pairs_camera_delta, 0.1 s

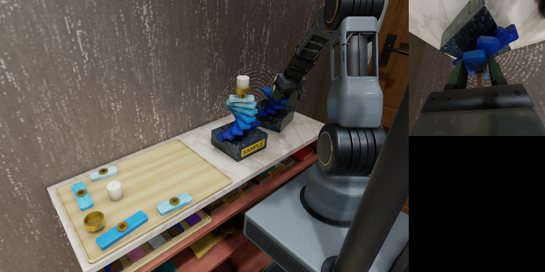R 311 -161 1091, -16 59 79, -92 21 -34, 43. Base. Camera 581, -1 -85 -53

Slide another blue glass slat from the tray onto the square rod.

position x=-1 y=-8 z=-6 grip=+7 | base forward=+0 left=+0 turn_left=+0.0
